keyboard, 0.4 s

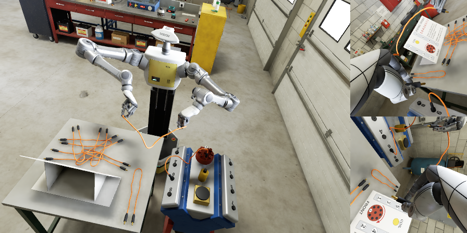R -184 856 916, -41 68 -61, 89 15 -43, 0, tips 17 40 132, 18 60 133, 7 49 68, -11 46 60. L 160 856 867, -10 97 -24, 80 22 56, 0, tips 17 -40 133, 17 -61 135, 7 -48 68, -11 -47 60. Base. Camera 1200, 10 66 74, 99 -14 0

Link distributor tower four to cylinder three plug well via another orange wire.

R> d1 L> d1 B -41 113 0.0
